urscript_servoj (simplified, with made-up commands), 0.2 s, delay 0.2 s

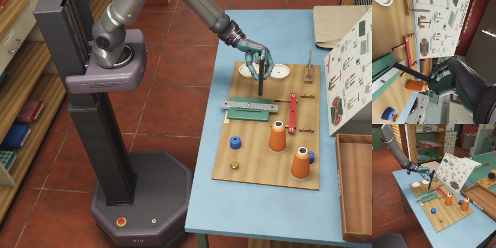R joints 14 41 26 114 61 -61 -102, 572 -97 175, 10 -82 -57, 100 9 4, 10, tips 15 34 124, 24 59 125, 6 59 125, -10 42 56, -22 42 51. Torso joints 775. Base. Camera 465 -1248 1186, -10 68 -73, 99 3 -11
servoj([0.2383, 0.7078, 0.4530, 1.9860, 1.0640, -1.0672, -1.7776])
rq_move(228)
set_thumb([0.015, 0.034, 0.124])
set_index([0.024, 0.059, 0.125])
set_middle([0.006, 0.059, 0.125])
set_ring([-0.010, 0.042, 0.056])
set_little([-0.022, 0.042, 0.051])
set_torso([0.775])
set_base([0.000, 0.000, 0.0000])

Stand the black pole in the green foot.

servoj([0.0697, 0.7665, 0.3722, 2.1036, 1.0103, -1.3901, -1.8025])
rq_move(255)
set_thumb([0.017, 0.051, 0.118])
set_index([0.022, 0.050, 0.122])
set_middle([0.006, 0.050, 0.121])
set_ring([-0.011, 0.042, 0.056])
set_little([-0.021, 0.041, 0.052])
